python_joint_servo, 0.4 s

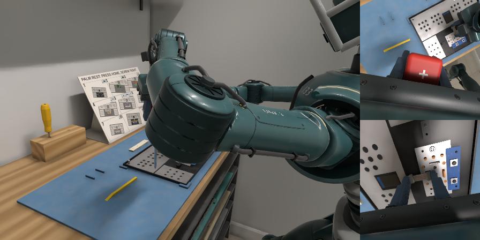R joints 81 8 -86 76 -104 88 -32, 504 24 31, 8 2 -100, -98 -17 -8, 40. L joints 121 65 -99 116 101 -77 21, 454 237 242, 37 -22 -90, -51 -86 0, 42. Torso joints 314. Base. Camera 31 737 458, 53 -78 -33, -81 -58 5
right.servo_j([1.406, 0.131, -1.502, 1.323, -1.810, 1.532, -0.555])
right.gripper.move(0.040)
left.servo_j([2.116, 1.132, -1.736, 2.016, 1.763, -1.346, 0.367])
left.gripper.move(0.042)
torso.move(0.314)
base.move(0.000, 0.000, 0.000)

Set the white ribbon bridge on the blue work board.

right.servo_j([1.432, 0.117, -1.475, 1.286, -1.758, 1.579, -0.583])
right.gripper.move(0.001)
left.servo_j([2.117, 1.132, -1.735, 2.016, 1.764, -1.348, 0.367])
left.gripper.move(0.032)
